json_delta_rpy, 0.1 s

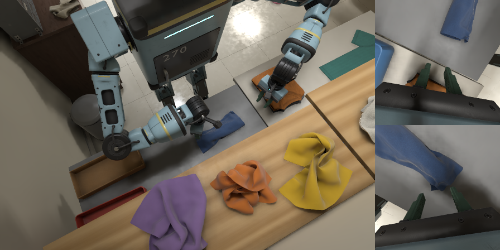R 288 -66 79, 3 0 -100, 77 -63 2, 60. L 320 244 101, 4 -23 -97, -97 -23 2, 32. Base. Camera 610 -234 1045, -35 13 -93, 47 88 -6

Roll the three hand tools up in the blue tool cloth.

{"right": {"position": {"x": -1.8, "y": -0.8, "z": -0.9}, "rotation": {"roll": 0.1, "pitch": -0.4, "yaw": -2.5}, "grip": 0.51}, "left": {"position": {"x": -5.0, "y": -5.8, "z": -1.5}, "rotation": {"roll": 0.4, "pitch": 0.3, "yaw": 3.7}}}
